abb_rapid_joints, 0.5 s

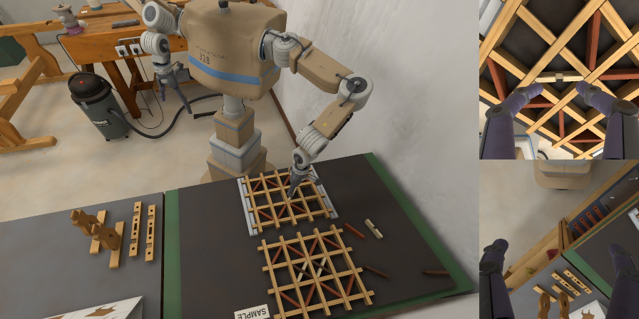R joints 131 -6 -110 89 -65 41 98, 345 -24 339, 0 0 -100, 0 100 0, 126, tips 0 -74 146, 0 74 147. L joints 72 77 -95 98 -67 -7 -71, 288 510 76, 0 0 -100, 100 0 0, 41, tips 0 30 146, 0 -28 147. Torso joints 580. Base. Camera 777 601 881, -49 -37 -79, -56 83 -4
T_ROB_R: MoveAbsJ [131.2,-6.5,-109.8,89.4,-65.1,40.7,97.8], vmax, fine, tool0;
T_ROB_R: g_MoveTo 126.1;
T_ROB_R: Set_thumb [0.0,-74.4,146.1];
T_ROB_R: Set_index [0.0,73.6,146.7];
T_ROB_L: MoveAbsJ [71.5,77.4,-94.5,97.9,-67.4,-7.5,-70.6], vmax, fine, tool0;
T_ROB_L: g_MoveTo 41.4;
T_ROB_L: Set_thumb [0.0,29.5,146.0];
T_ROB_L: Set_index [0.0,-28.5,146.6];
Set_torso [580.0];
Set_base [0.0,0.0,0.0];

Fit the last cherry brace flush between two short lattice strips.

T_ROB_R: MoveAbsJ [131.4,-6.8,-109.6,89.4,-65.2,40.7,98.1], vmax, fine, tool0;
T_ROB_L: MoveAbsJ [71.4,77.7,-94.6,97.9,-67.1,-7.3,-70.8], vmax, fine, tool0;
T_ROB_L: g_MoveTo 42.0;
T_ROB_L: Set_thumb [0.0,29.9,146.1];
T_ROB_L: Set_index [0.0,-29.1,146.1];
Set_base [-19.9,22.7,-3.1];
